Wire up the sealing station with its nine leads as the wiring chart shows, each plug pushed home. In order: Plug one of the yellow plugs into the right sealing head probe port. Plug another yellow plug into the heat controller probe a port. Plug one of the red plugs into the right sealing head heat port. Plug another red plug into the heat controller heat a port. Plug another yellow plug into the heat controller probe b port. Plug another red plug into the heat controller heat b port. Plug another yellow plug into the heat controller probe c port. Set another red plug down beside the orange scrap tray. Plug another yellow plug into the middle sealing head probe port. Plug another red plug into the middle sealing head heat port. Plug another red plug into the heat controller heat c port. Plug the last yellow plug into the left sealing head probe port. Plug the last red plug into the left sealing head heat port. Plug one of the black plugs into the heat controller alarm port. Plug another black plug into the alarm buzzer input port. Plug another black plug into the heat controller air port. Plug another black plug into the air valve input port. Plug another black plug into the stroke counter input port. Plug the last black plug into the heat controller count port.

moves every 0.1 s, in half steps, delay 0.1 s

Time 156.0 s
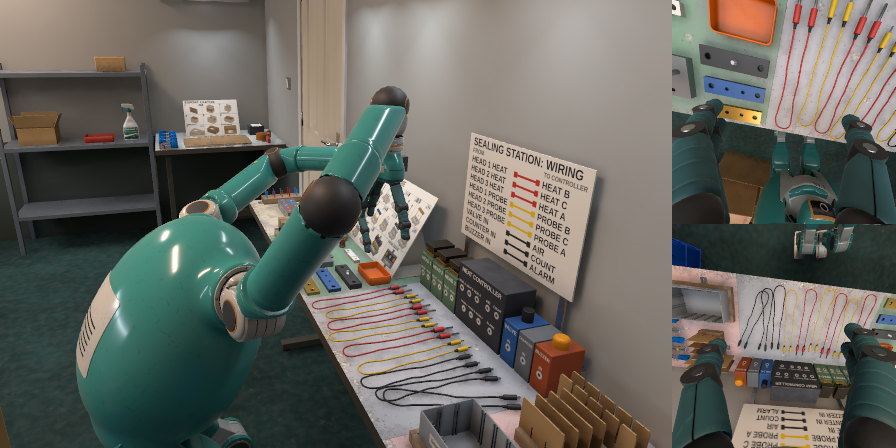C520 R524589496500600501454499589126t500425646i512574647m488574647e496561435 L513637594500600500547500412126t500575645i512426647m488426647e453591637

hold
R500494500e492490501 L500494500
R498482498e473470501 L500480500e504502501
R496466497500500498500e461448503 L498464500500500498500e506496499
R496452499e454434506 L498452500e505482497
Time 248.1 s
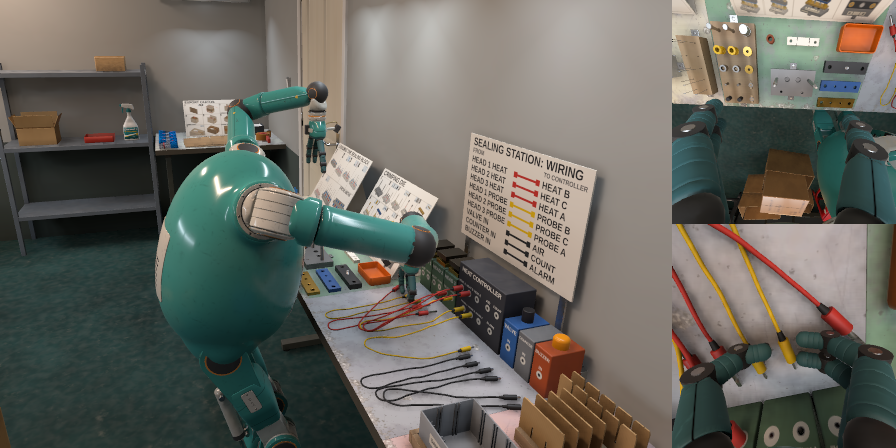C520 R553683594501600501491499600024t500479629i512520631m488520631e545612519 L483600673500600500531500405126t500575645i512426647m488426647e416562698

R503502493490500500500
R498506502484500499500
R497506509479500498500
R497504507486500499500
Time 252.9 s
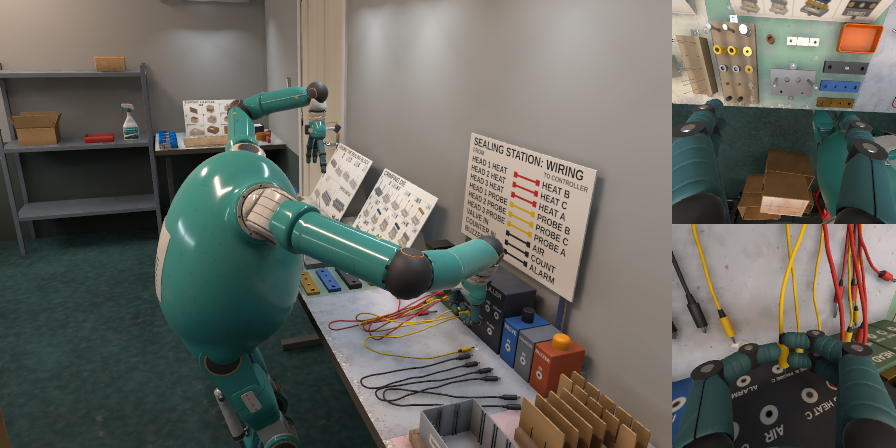C520 R579668539491591539471460587003t500488629i512507631m488510630e531603462 L483600673500600500531500405126t500575645i512426647m488426647e416562698

R516522507
R513506506
hold
hold
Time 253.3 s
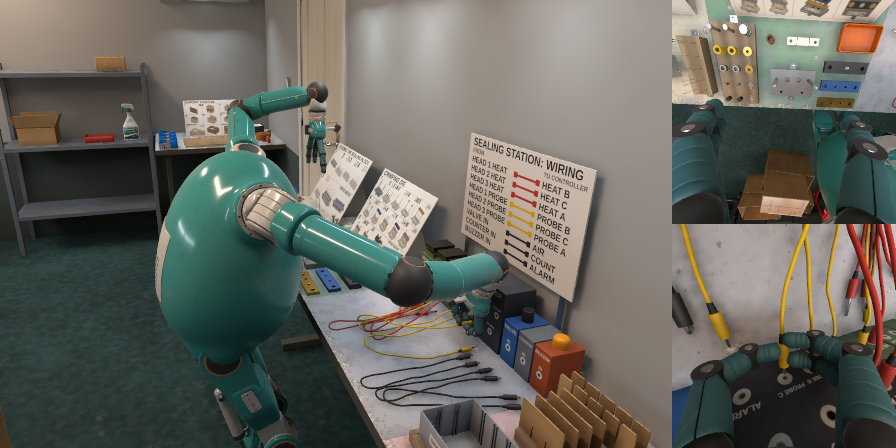C520 R582674540490590542470457585003t500488629i512507631m488510630e533608465 L483600673500600500531500405126t500575645i512426647m488426647e416562698

hold
hold
R502502500
R504504501
R507502503500500498500
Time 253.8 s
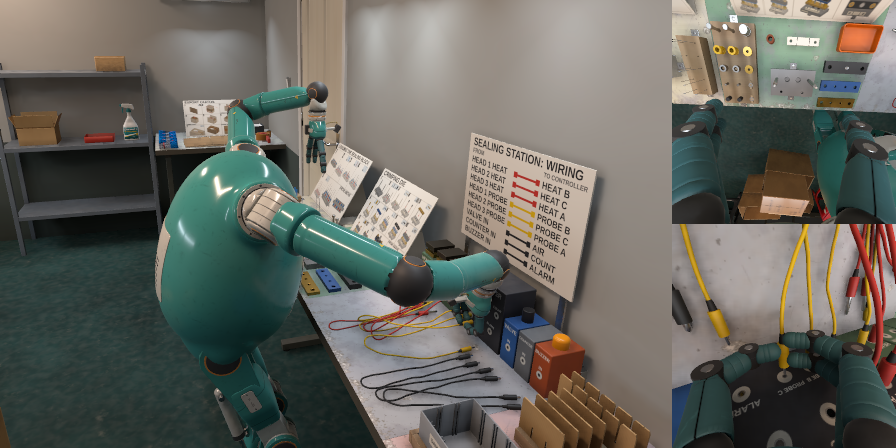C520 R583674540490590542470457585003t500488629i512507631m488510630e533608466 L483600673500600500531500405126t500575645i512426647m488426647e416562698

R509500504
R511500504
R511500504
R513498504
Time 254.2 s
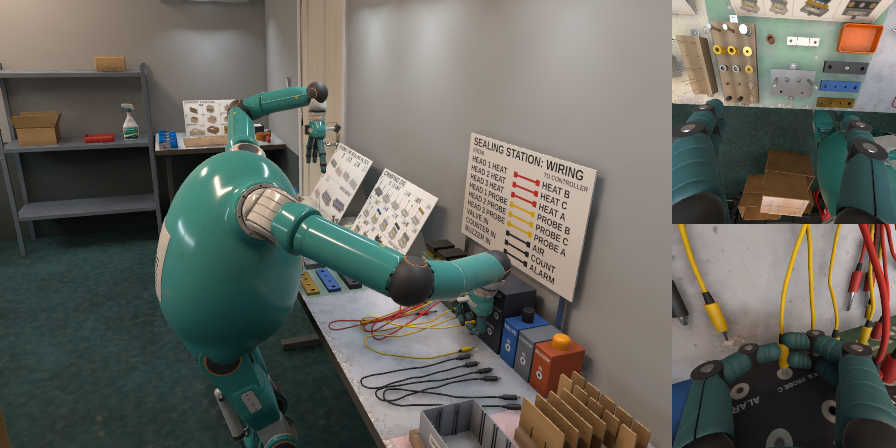C520 R584675541491590542470458585003t500488629i512507631m488510630e534608467 L483600673500600500531500405126t500575645i512426647m488426647e416562698

R515498503
R515498503
R515496503501500496500
R519494505
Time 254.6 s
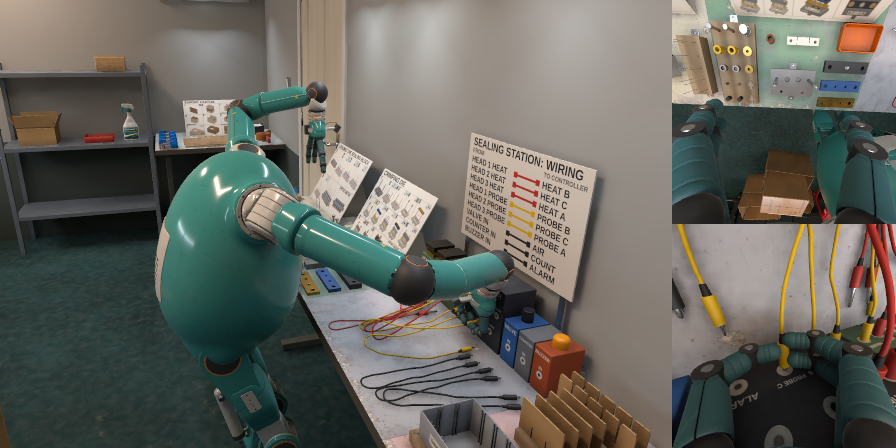C520 R586675541490591541470458585003t500488629i512507631m488510630e534609469 L483600673500600500531500405126t500575645i512426647m488426647e416562698

R521494506
R526492508
R528492507
R526492508
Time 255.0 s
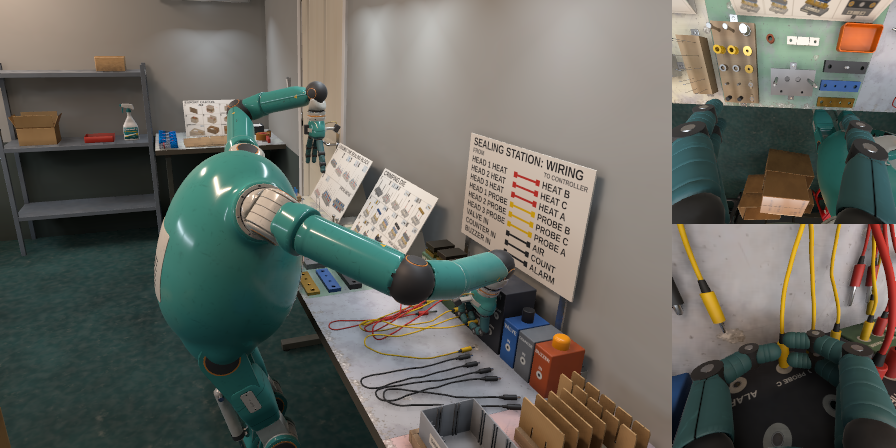C520 R587674542491591542469458585003t500488629i512507631m488510630e535609470 L483600672500600500531500405126t500575645i512426647m488426647e416562698

hold
hold
hold
R513496502
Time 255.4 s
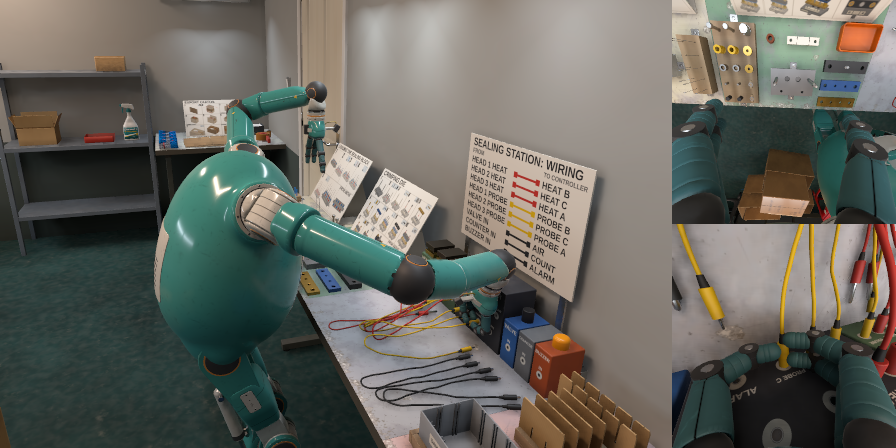C520 R587674542491591542469458585003t500488629i512507631m488510631e535609470 L483600672500600500531500405126t500575645i512426647m488426647e416562698

R502500500500500500500i500484490m500485491
Rt500512492i500490494m500490494
R502500500t500502497i500501498m500500498
Rt500494500i500509500m500507500
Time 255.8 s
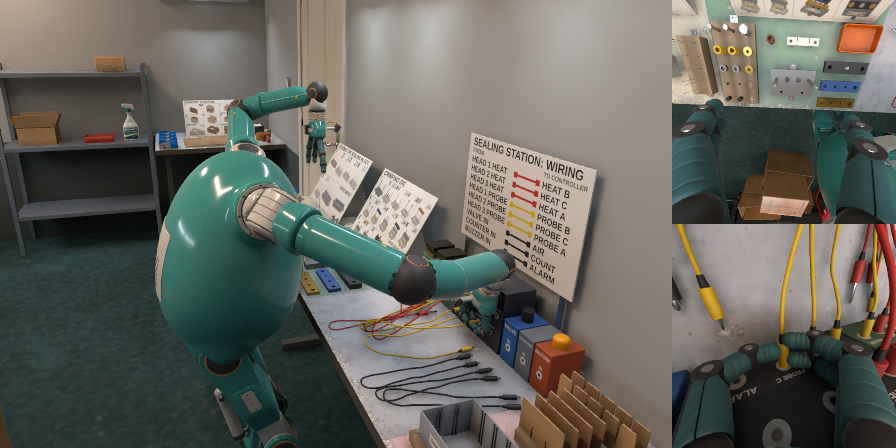C520 R587674542491591542469458585003t500488629i512507631m488510631e535609469 L483600673500600500531500405126t500575645i512426647m488426647e416562698

Rt500493500i500511500m500508500
Rt500492502i500510501m500508501
Rt500497500i500504500m500503500
R500500500
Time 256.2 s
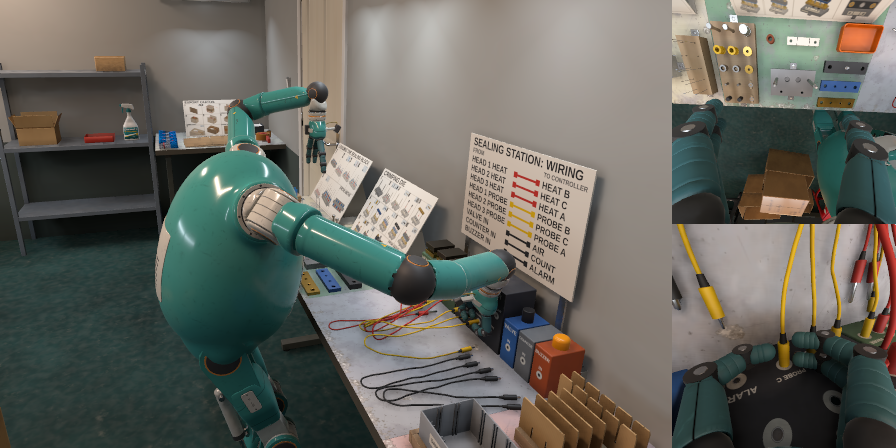C520 R587674542492591542469458585018t500482629i512517631m488517631e535609469 L483601673500600500531500405126t500575645i512426647m488426647e416562698

hold
R498492500
R496480499
R494460499e501474494
R492444499e500464490
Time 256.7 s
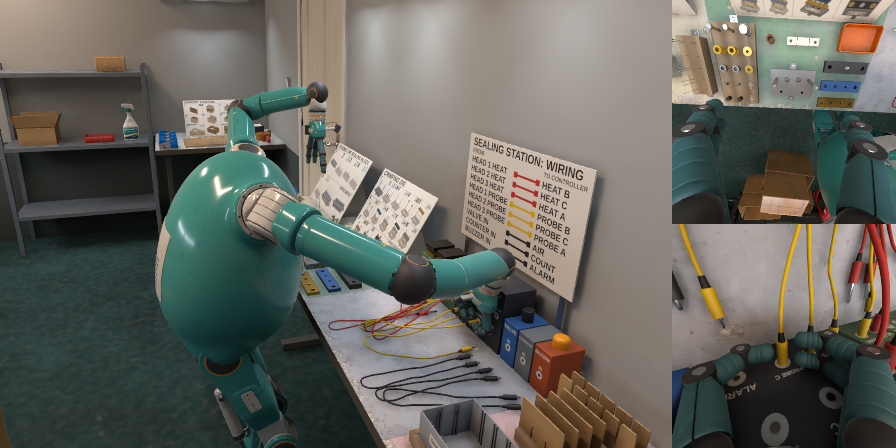C520 R587673542492591542469458585020t500481629i512518630m488518630e535608469 L483601673500600500531500405126t500575645i512426647m488426647e416562698

R489426498
R479422494
R455438486
R427470479498498502500
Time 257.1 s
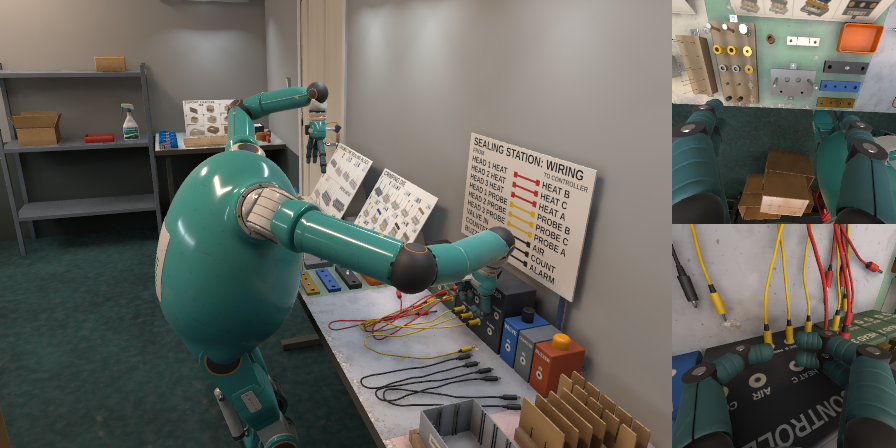C520 R584658541492591541469458585020t500481629i512518630m488518630e534600465 L483601673500600500531500405126t500575645i512426647m488426647e416562698

R423490488498492500500
R434496504496484499500
R452502529492476499500
R466502551489470498500
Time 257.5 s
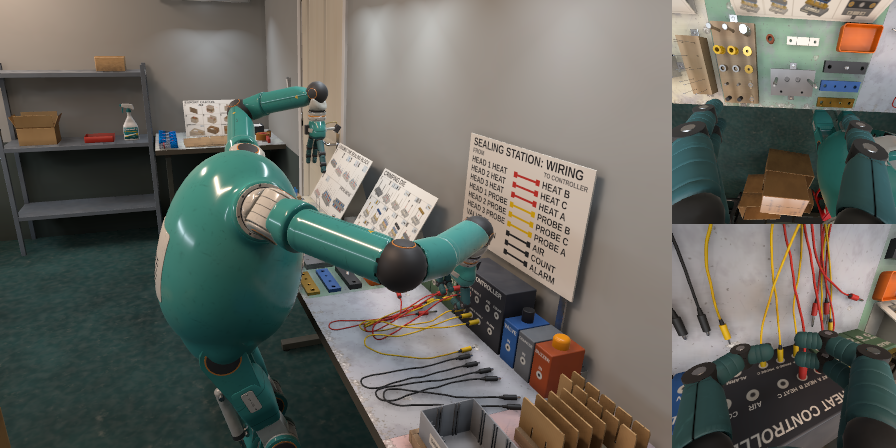C520 R569654538490591539464460584020t500481629i512518630m488518630e528595456 L483600672500600500531500405126t500575645i512426647m488426647e416562698

R476500561491468497500e540508552
R479500563491468497500
R481500562491468496500
R479500563491468494500
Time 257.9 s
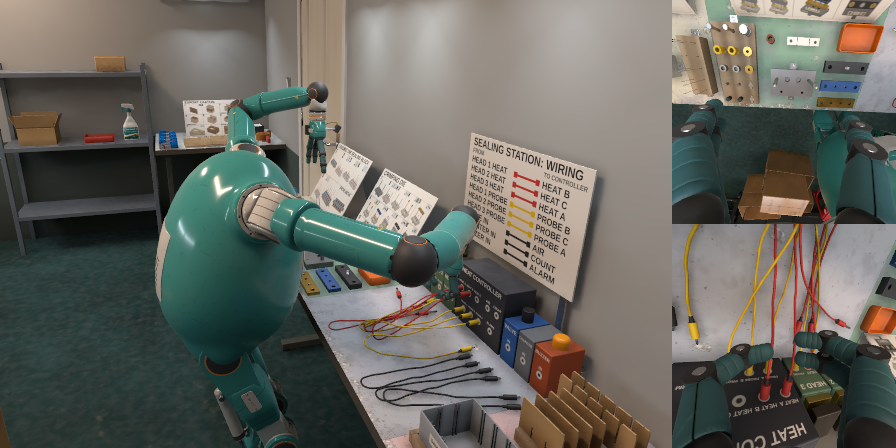C520 R563654550484594530445467576020t500481629i512518630m488518630e535597466 L483601673500600500531500405126t500575645i512426647m488426647e416562698

R479500563491468494500
R479500563491468494500
R479500563493468493500
R479500565492468491500
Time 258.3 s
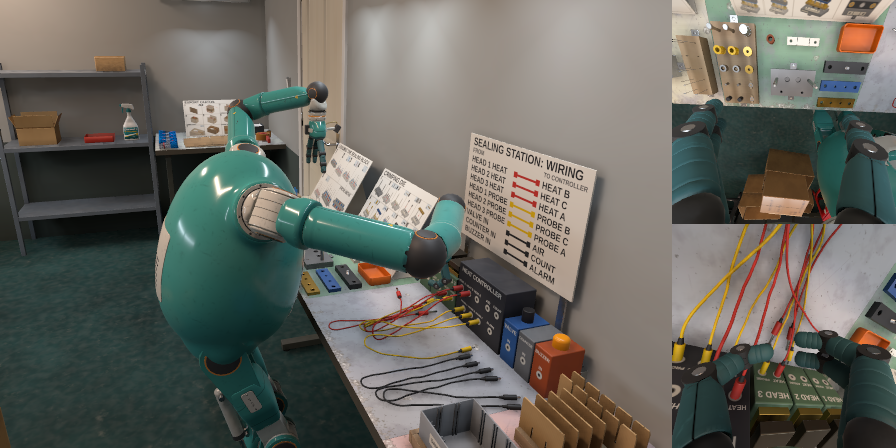C520 R558654563483597519427475563020t500481629i512518630m488518630e542599480 L483600673500600500531500405126t500575645i512426647m488426647e416562698

R479500563492468491500e521494571
R479500563494468491500e517492572
R479500563494468491500
R479502563494468491500
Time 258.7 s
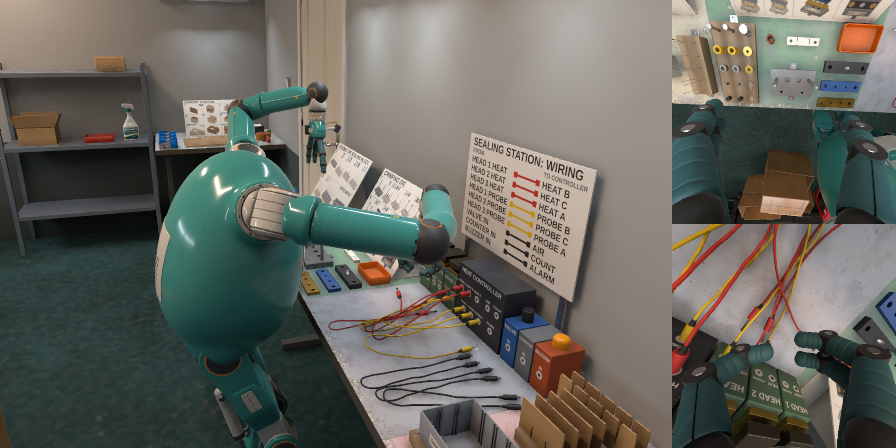C520 R553654576486598510412483544020t500481629i512518630m488518630e546599496 L483600673500600500531500405126t500575645i512426647m488426647e416562698

R479502563494468491500
R478506559496470491500
R481522550498468490500
R488540535498468490500
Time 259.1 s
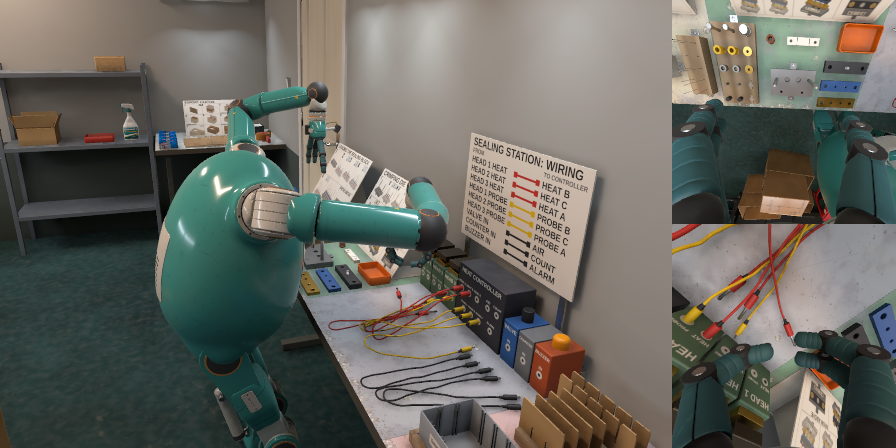C520 R548655590491600503403491523020t500481629i512518630m488518630e548599511 L483601673500600500531500405126t500575645i512426647m488426647e416562698

R493552518498470490500
R497554505498474490500
R500544500499478492500
R500528500499486496500
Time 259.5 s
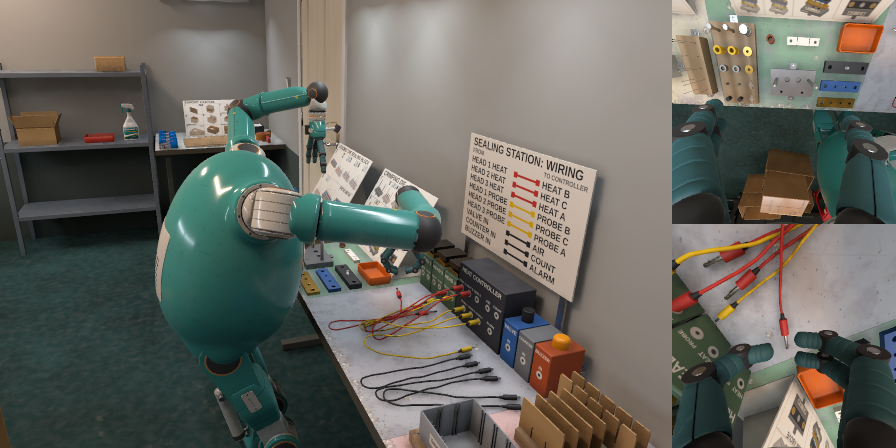C520 R547665594498600500400498501020t500481629i512518630m488518630e547603518 L483601673500600500531500405126t500575645i512426647m488426647e416562698

R500514500500494498500
R500504500
hold
hold
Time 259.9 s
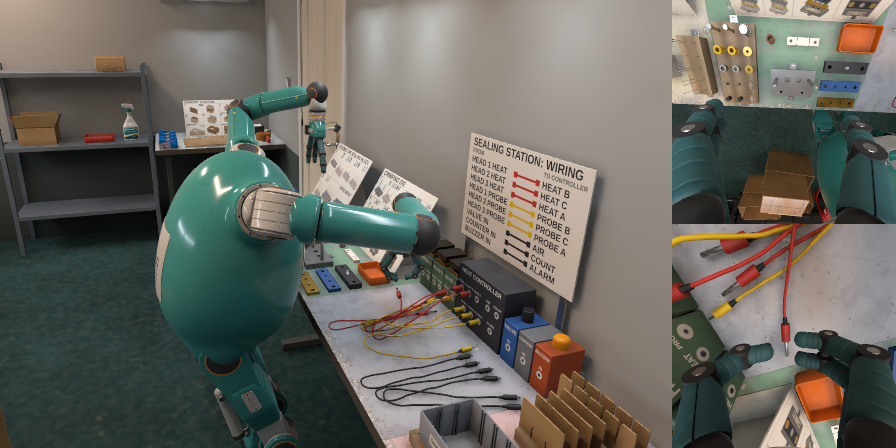C520 R547669594501600500400501494020t500481629i512518630m488518630e547604518 L483600673500600500531500405126t500575645i512426647m488426647e416562698

R498508502
R499518504
R498536502
R500548502502500500500e496518503
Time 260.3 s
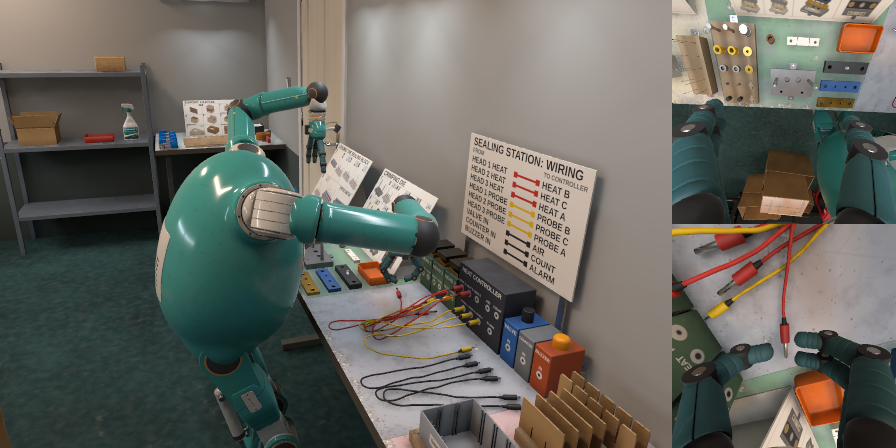C520 R546671595501600500400501494020t500481629i512518630m488518630e546606519 L483600673500600500531500405126t500575645i512426647m488426647e416562698

R500558500
R500554500
R500542500
R500526500
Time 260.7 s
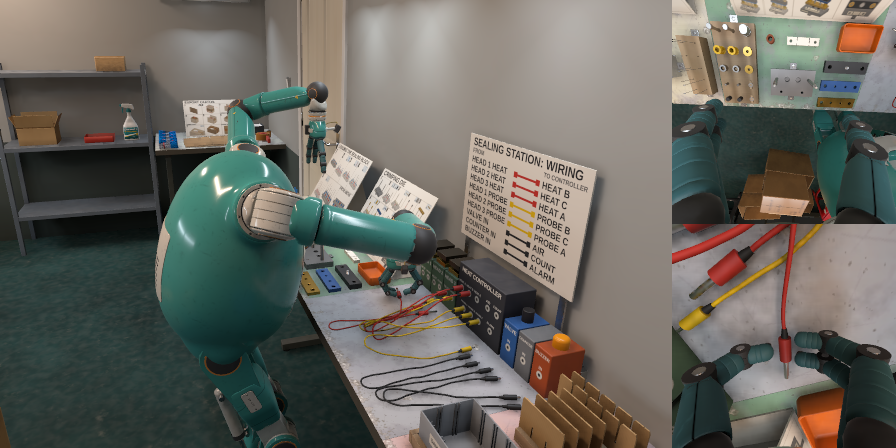C520 R546683595500600501400500494020t500481629i512518630m488518630e545611519 L483601673500600500531500405126t500575645i512426647m488426647e416562698

R500512500
Rt500499501i500501501m500501501
hold
hold
Rt500505501i500496501m500496501
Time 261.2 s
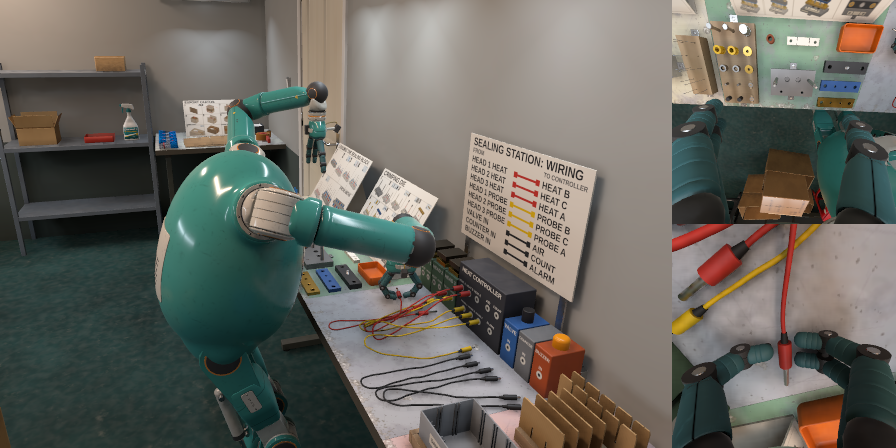C520 R546684595500600501400501494020t500481629i512518630m488518630e545612519 L483601673500600500531500405126t500575645i512426647m488426647e416562698

hold
Ri500496500
Rt500503500i500495500m500495500
Rt500503500i500495500m500495500
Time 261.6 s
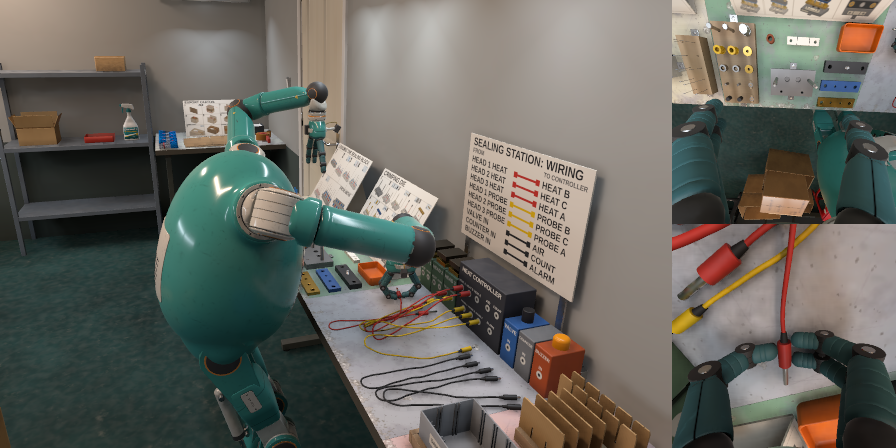C520 R546684595501600501400501494012t500485629i512514630m488515630e545612520 L483601673500600500531500405126t500575645i512426647m488426647e416562698

Rt500498500i500501500m500500501
Rt500505497i500496498m500496498
Rt500511493i500491495m500491495
Rt500516490i500487493m500487493
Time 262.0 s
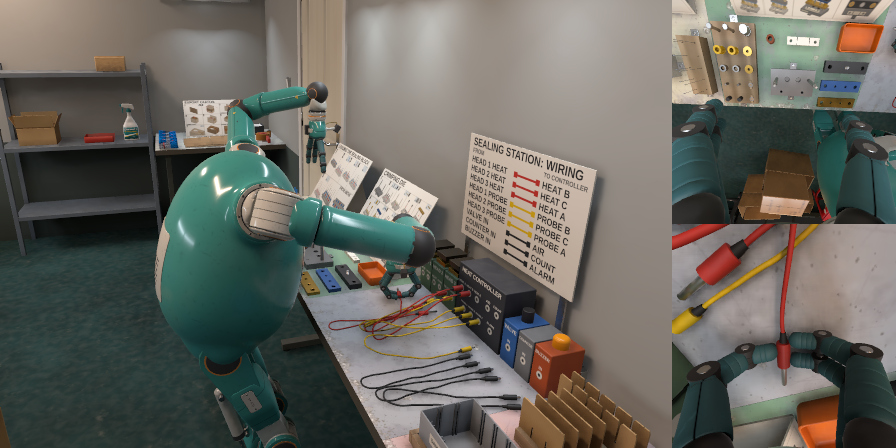C520 R546684595500600501400501494010t500486628i512513630m488513630e545612520 L483601673500600500531500405126t500575645i512426647m488426647e416562698

hold
R502498498t500515491i500487494m500487494
R502488500
R502472500t500514492m500488494
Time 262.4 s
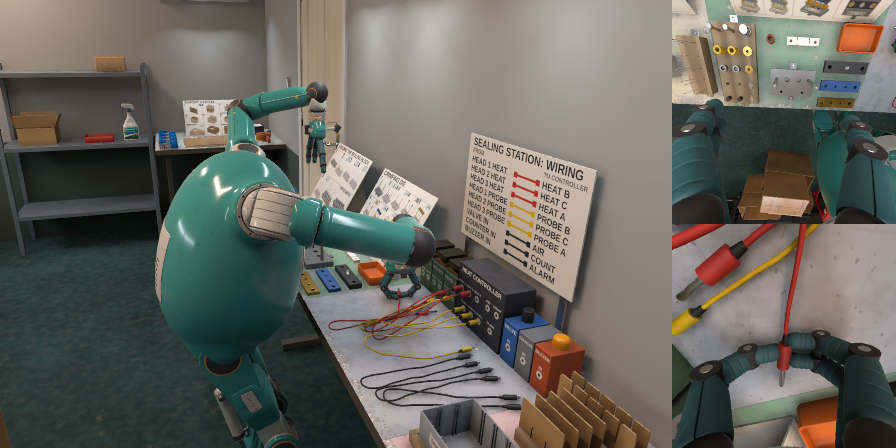C520 R546684595500600501400500494006t500488628i512511629m488511629e545612519 L483600673500600500531500405126t500575645i512426647m488426647e416562698

R500456502502502500500t500511494i500490495m500490495
R492446499500506500500
R475444498500506500500
R455454498500506500500
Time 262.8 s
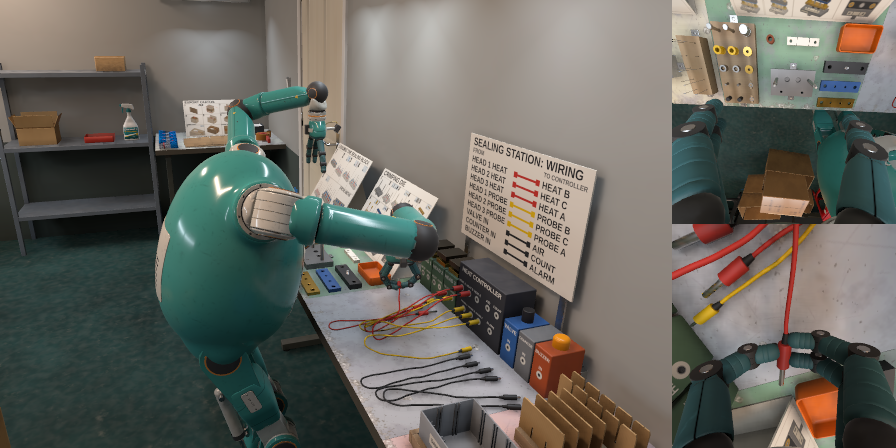C520 R545675595501600501400501497006t500488629i512511630m488511630e546608519 L483600673500600500531500405126t500575645i512426647m488426647e416562698

R436476497498508500500
R424496495498508500500
R420502496500508500500
R428516495500508500500
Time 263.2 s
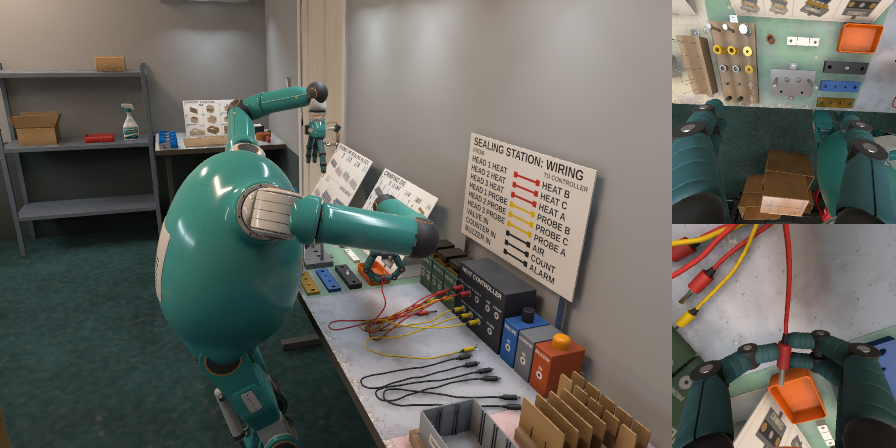C520 R531670594501600501400501502006t500488629i512511630m488511630e546607519 L483600673500600500531500405126t500575645i512426647m488426647e416562698

R442536496498508500500
R463552499498506502500
R484554501500504502500
R498546500500504500500
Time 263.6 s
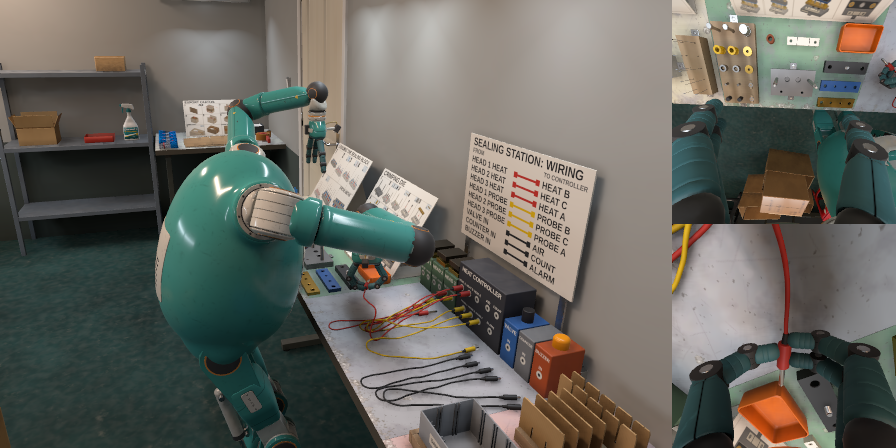C520 R521678593501600501400501508006t500488629i512511630m488511630e544612521 L483600673500600500531500405126t500575645i512426647m488426647e416562698

R500530498
R500516500500500500500
R500506500
hold
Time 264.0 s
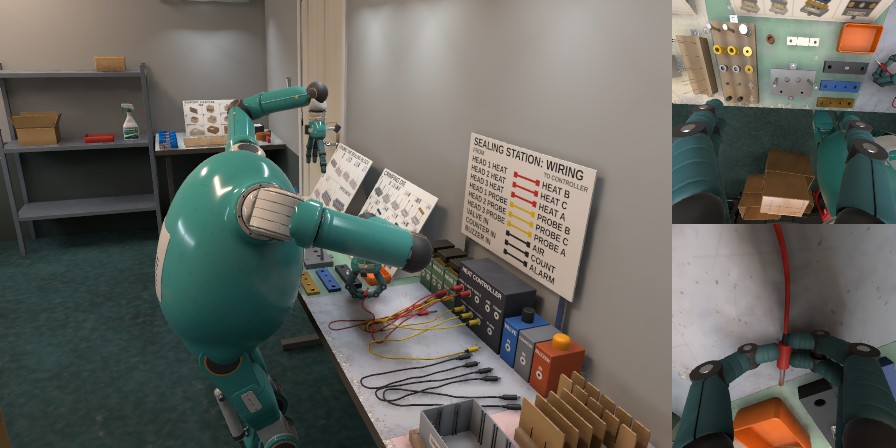C520 R520683594501600501400501509006t500488629i512511630m488511630e543616521 L483600673500600500531500405126t500575645i512426647m488426647e416562698

hold
hold
R500498502t500509494i500492496m500492496
R500492502t500498499i500503499m500503499
R500482500t500482502i500515502m500515502
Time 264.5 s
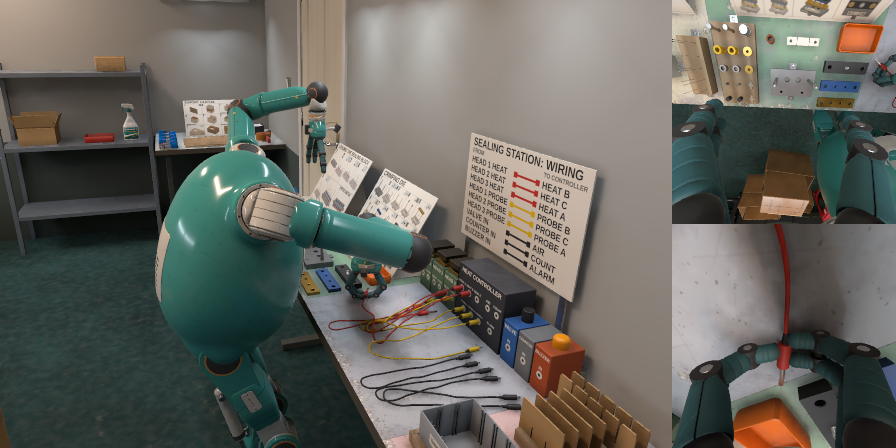C520 R520683594501600501400501509007t500488629i512511630m488511630e543616521 L483600673500600500531500405126t500575645i512426647m488426647e416562698

R500466500t500476509i500531514m500531514
R500454500502502500500t500472515i500530516m500530516
R500454500506510499500t500482512i500518510m500518510
R502462498510520500500
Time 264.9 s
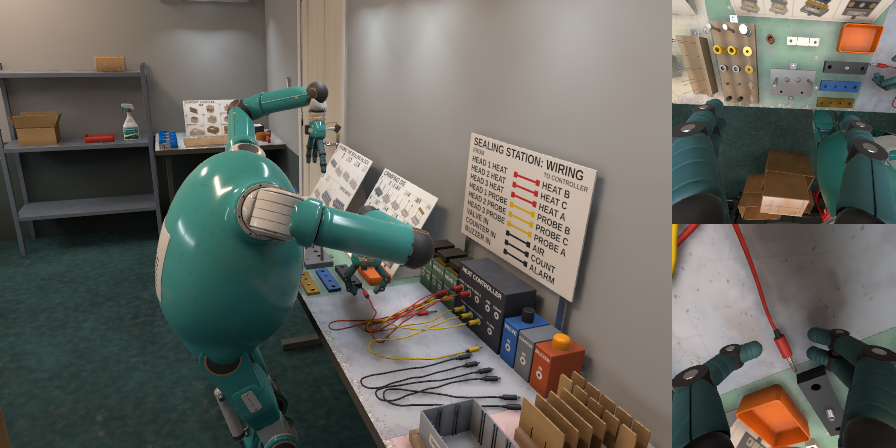C520 R520677594501600502400501509056t500464638i512538643m488538642e544613521 L483600673500600500531500405126t500575645i512426647m488426647e416562698

R508470497514526499500t500498502
R515474495516530499500i500499500
R523482494514530498500
R530490495514530498500
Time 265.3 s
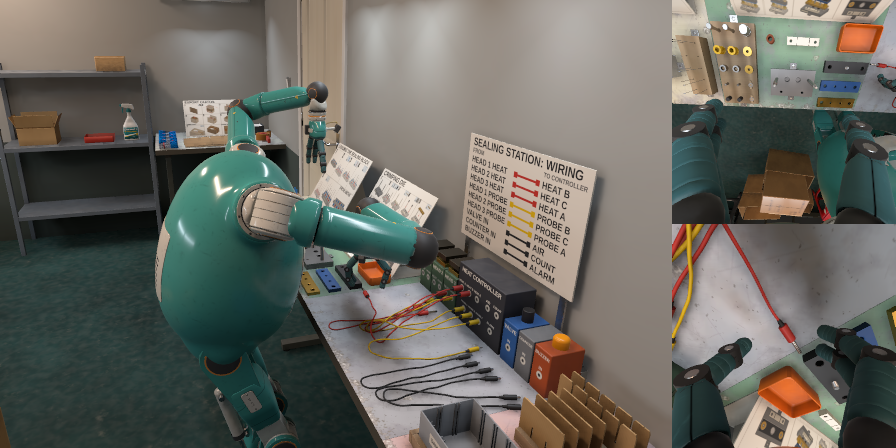C520 R522670593502599511404499527071t500455645i512544645m488544645e545611515 L483600673500600500531500405126t500575645i512426647m488426647e416562698

R533496494515530495500
R533500492515530495500
R531502492515530493500
R533502492513530494500
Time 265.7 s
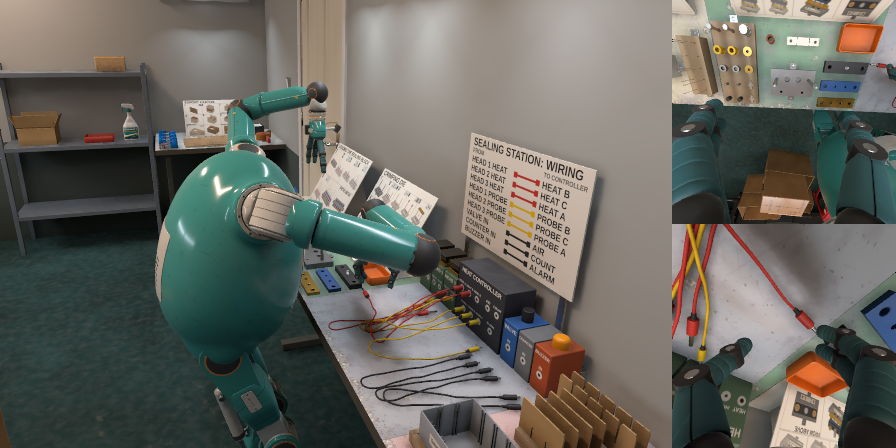C520 R529668592508598521412497547071t500456644i512543645m488543645e545612507 L483600673500600500531500405126t500575645i512426647m488426647e416562698

R533500492513530494500
R531500492513528492500
R531502492512528490500
R531502494512530490500
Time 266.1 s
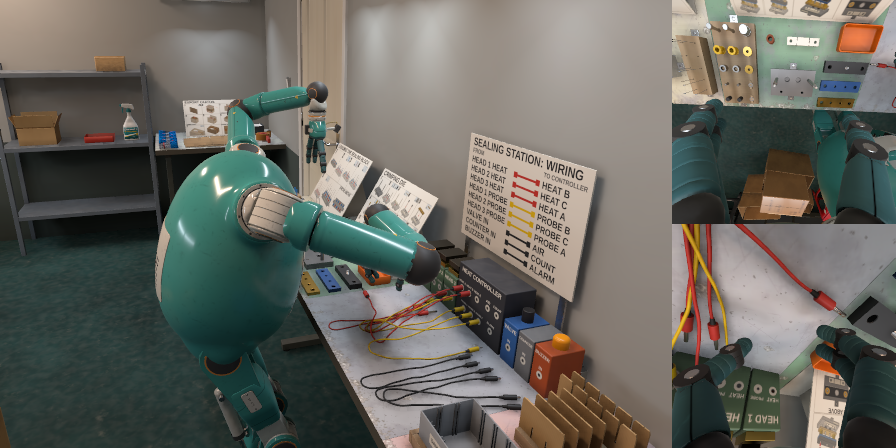C520 R536668591518594527424495565071t500456644i512543645m488543645e544615501 L483600673500600500531500405126t500575645i512426647m488426647e416562698

R531500494512530490500
R531500494512530488500
R531502494510530488500
R532502496510530488500
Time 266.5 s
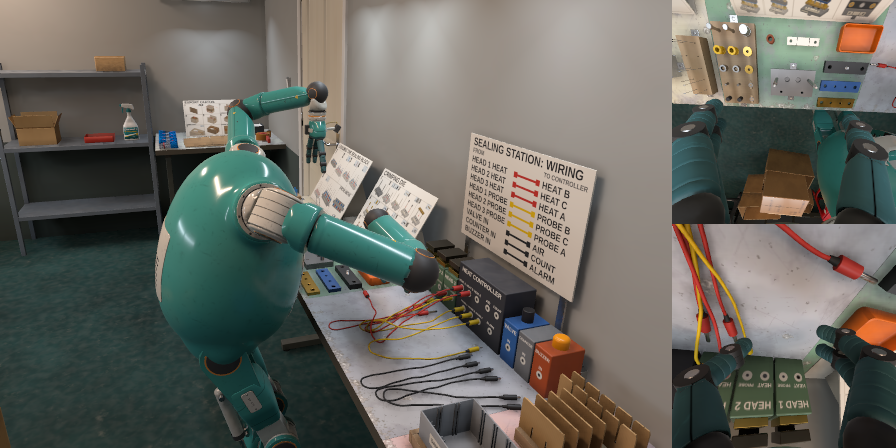C520 R544668590531590531440493580071t500456644i512543645m488543645e542618498 L483600673500600500531500405126t500575645i512426647m488426647e416562698

R533500500510530488500
R533502502508528486500
R534500506506526489500
R534500508504520491500
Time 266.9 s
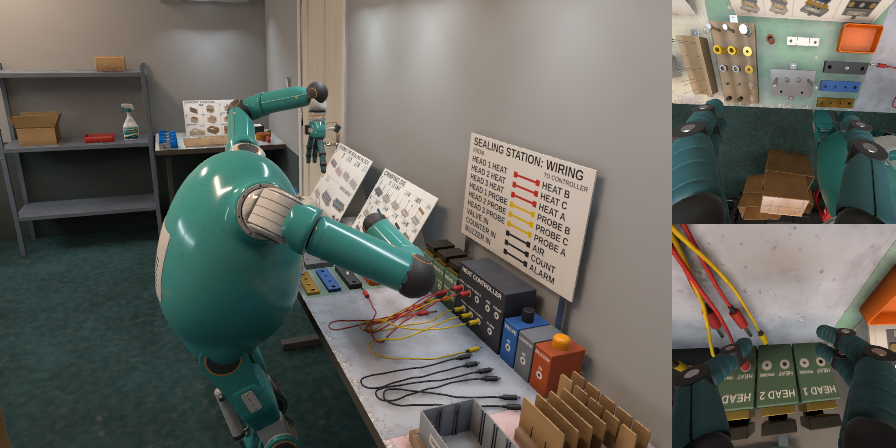C520 R551668590545585529459491591071t500456644i512543645m488543645e541621499 L483600673500600500531500405126t500575645i512426647m488426647e416562698

R543500513503512493500
R547500514e506488509
R539498511e505486507
R526500508e503490504
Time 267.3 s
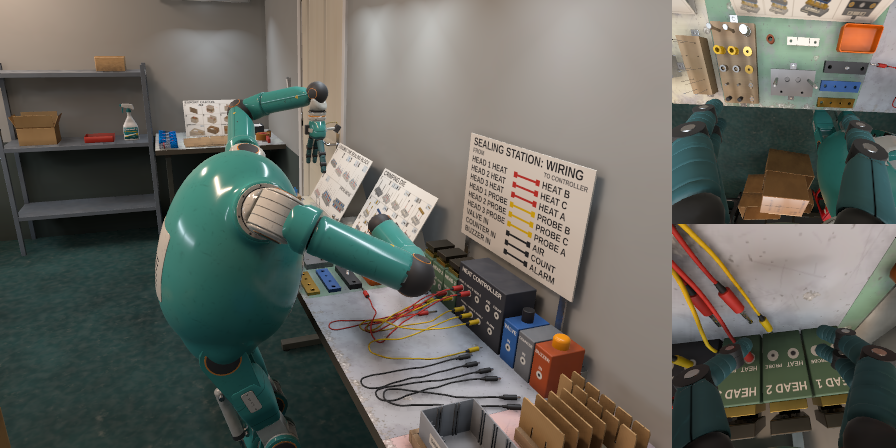C520 R560668592551582525468491594071t500456644i512543645m488543645e542621502 L483600673500600500531500405126t500575645i512426647m488426647e416562698

R511502504
hold
hold
R501506504
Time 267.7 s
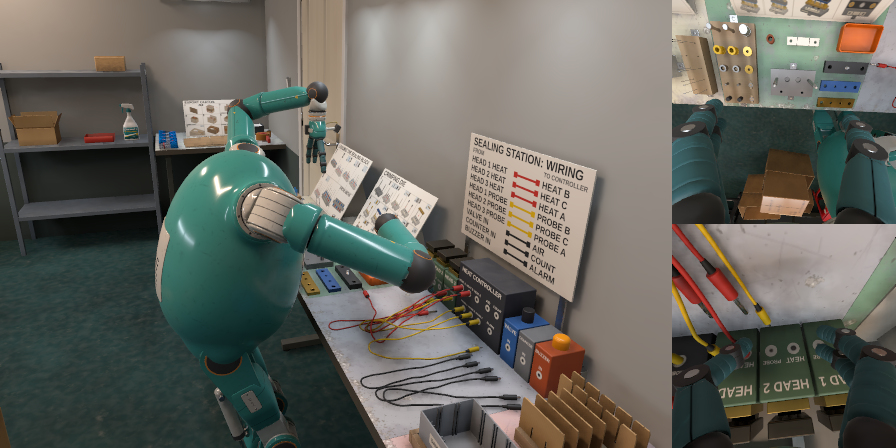C520 R563668593551582526468491594071t500456644i512543645m488543645e542620502 L483601673500600500531500405126t500575645i512426647m488426647e416562698

R503514508
R508524509
R512530510
R516532507
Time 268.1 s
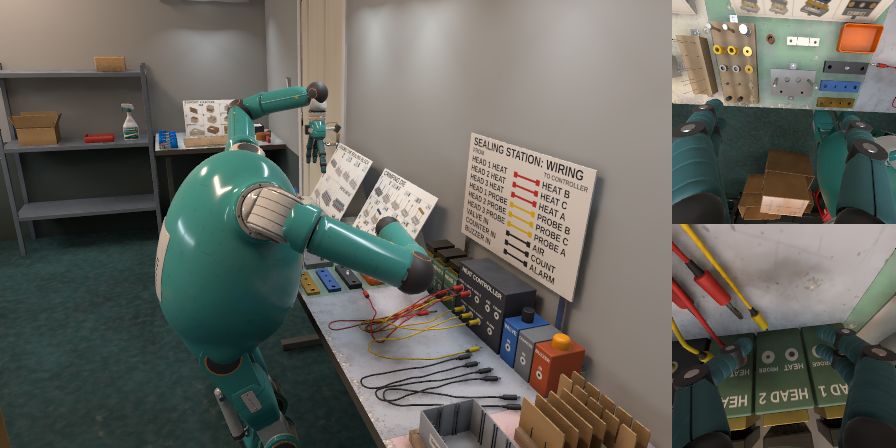C520 R564672595551582526468491594071t500456644i512543645m488543645e542621504 L483601673500600500531500405126t500575645i512426647m488426647e416562698

R515530505
R511526504
R506522501
R498514502
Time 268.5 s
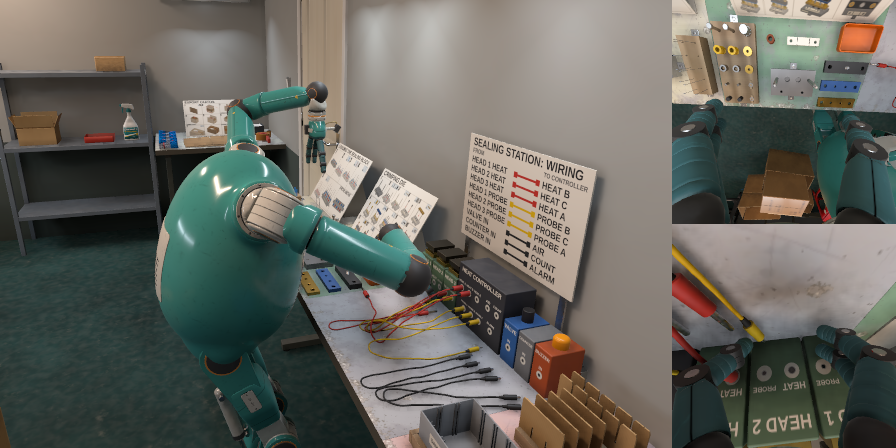C520 R566677596552582525468491594070t500456644i512543645m488543645e541624505 L483600673500600500531500405126t500575645i512426647m488426647e416562698

R491506508
R487504517
R484502523
R485500527
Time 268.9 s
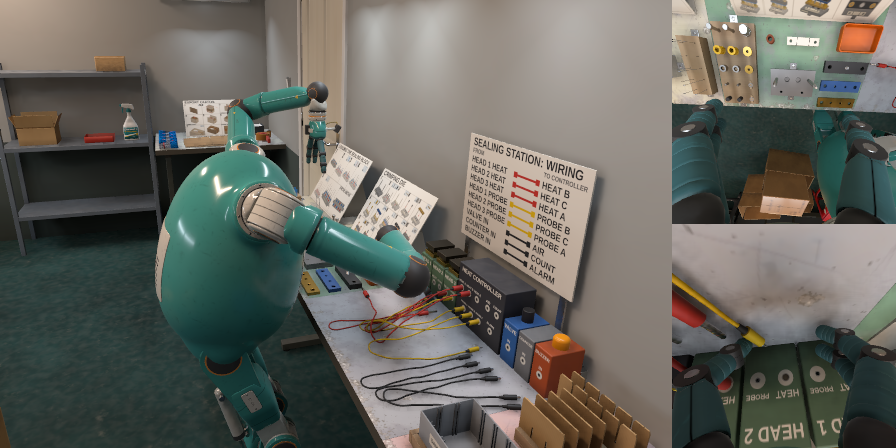C520 R565679599552582525468491594070t500456644i512542645m488543645e540625507 L483601673500600500531500405126t500575645i512426647m488426647e416562698

R487500529i500502500
R490500526
R491500520t500501500i500501500
R496500511
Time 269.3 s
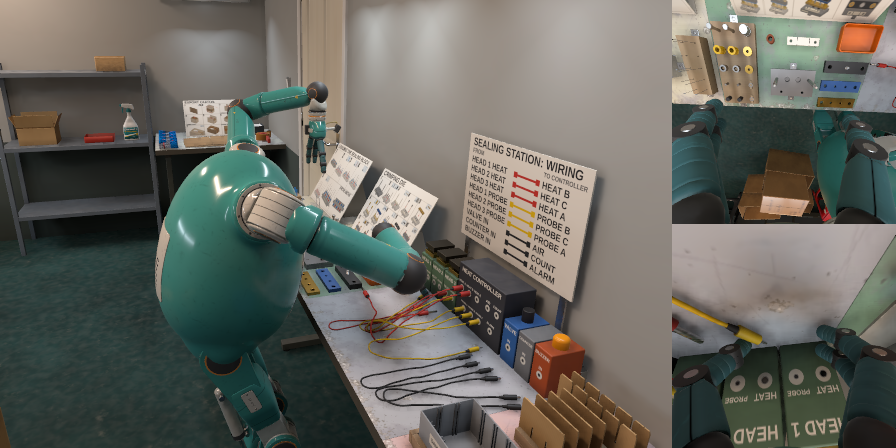C520 R562679604551582525468491594071t500455644i512543645m488543645e539626513 L483601673500600500531500405126t500575645i512426647m488426647e416562698

Rt500502500
hold
hold
hold
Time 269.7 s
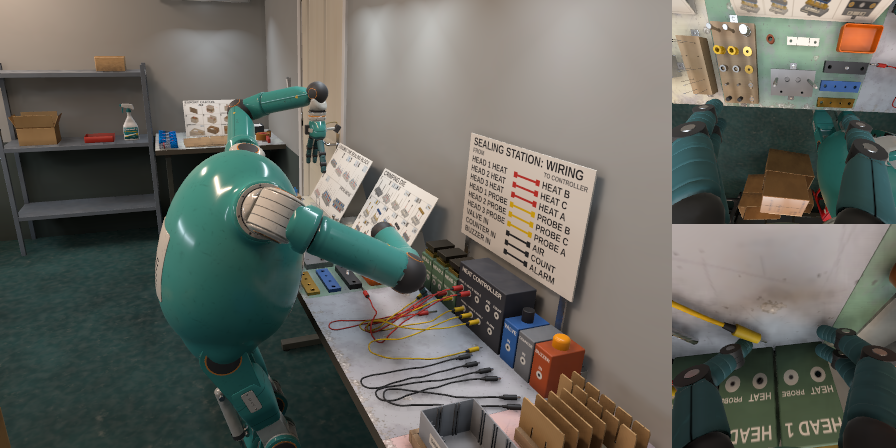C520 R562679605551582526467491594070t500456644i512543645m488543645e539626514 L483600673500600500531500405126t500575645i512426647m488426647e416562698

R500492500t500503496i500496495m500496495
R500480500t500507492i500488486m500488486
R500460500t500511487i500488487m500488487
R491448497t500510489i500490491m500490491
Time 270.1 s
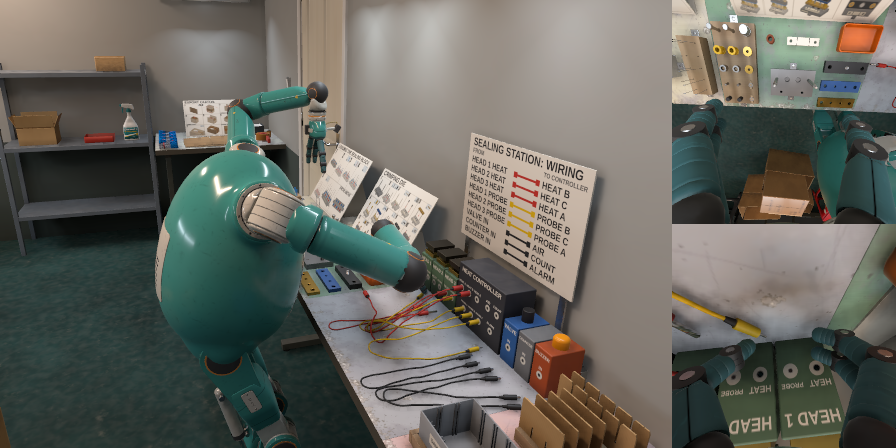C520 R562676605551582526467491594055t500462639i512534636m488534636e540626514 L483600673500600500531500405126t500575645i512426647m488426647e416562698

R468458492t500507493i500491497m500490497
R446480483i500489499m500489499
R446494481498498502500t500503500i500495500m500495500
R461498485497494505500t500505500i500495500m500495500e503498491
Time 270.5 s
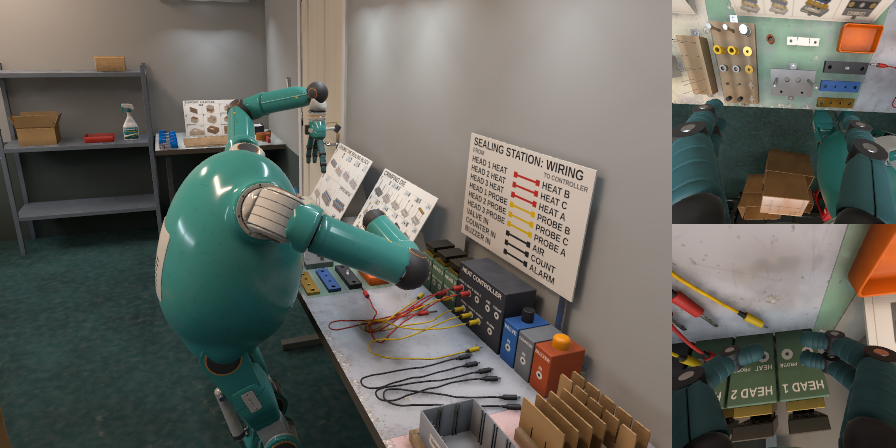C520 R554668602551582526467491594034t500471629i512522631m488522631e541623513 L483601673500600500531500405126t500575645i512426647m488426647e416562698

R473500487494488511500t500507500i500496500m500496500e506488487
R481500487491480518500t500505500e509482482
R489498486487476521500t500504500
R493498483487476521500t500504500
